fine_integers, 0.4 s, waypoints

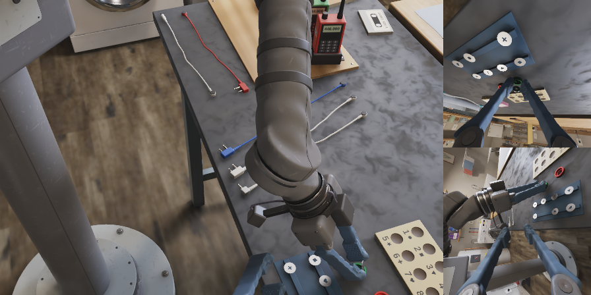R 624 -46 114, -28 85 -44, 57 -22 -79, 33. L 711 92 26, 53 14 -84, -26 97 0, 17. Camera 735 -316 714, -37 55 -75, 84 55 -1
62370,-4598,11354,-18618,-7996,-1135,3349,71119,9188,2593,-3320,25476,969,1681

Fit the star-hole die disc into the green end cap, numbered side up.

62373,-4607,11355,-18616,-7995,-1135,3349,71186,9207,2048,-3313,25468,959,1216
